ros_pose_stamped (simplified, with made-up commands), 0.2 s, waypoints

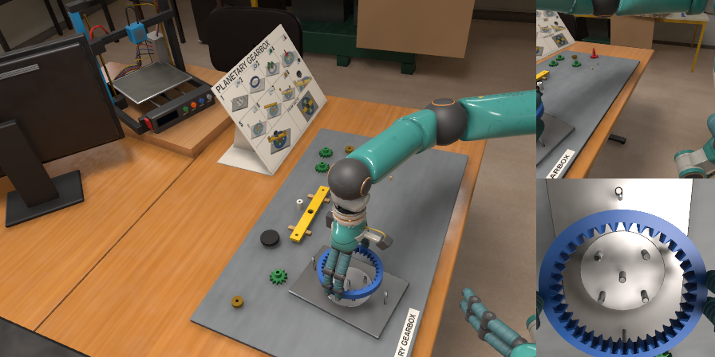R 617 -4 827, 0 1 -100, 48 88 1, 125, tips 0 -75 146, 12 68 146, -12 68 146. L 374 170 958, -4 -96 -26, -100 5 -5, 126, tips 0 75 145, 12 -74 147, -12 -74 147. Base. Camera 634 577 1575, 15 -74 -65, -99 -10 -12
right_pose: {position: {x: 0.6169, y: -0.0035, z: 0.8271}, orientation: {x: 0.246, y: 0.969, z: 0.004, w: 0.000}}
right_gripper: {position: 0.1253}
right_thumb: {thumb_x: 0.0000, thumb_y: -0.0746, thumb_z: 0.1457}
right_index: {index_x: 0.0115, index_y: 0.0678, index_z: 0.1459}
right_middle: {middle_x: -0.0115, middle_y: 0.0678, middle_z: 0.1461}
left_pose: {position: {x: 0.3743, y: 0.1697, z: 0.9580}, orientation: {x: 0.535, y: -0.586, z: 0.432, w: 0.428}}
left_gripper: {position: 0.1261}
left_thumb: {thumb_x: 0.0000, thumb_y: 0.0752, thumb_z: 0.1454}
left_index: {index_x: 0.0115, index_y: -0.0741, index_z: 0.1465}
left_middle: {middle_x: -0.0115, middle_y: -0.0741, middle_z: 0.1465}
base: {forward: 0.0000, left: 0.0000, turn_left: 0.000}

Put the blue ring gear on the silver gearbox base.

right_pose: {position: {x: 0.6168, y: -0.0030, z: 0.8281}, orientation: {x: 0.245, y: 0.969, z: 0.003, w: 0.000}}
right_gripper: {position: 0.1105}
right_thumb: {thumb_x: 0.0000, thumb_y: -0.0585, thumb_z: 0.1506}
right_index: {index_x: 0.0115, index_y: 0.0563, index_z: 0.1483}
right_middle: {middle_x: -0.0115, middle_y: 0.0573, middle_z: 0.1483}
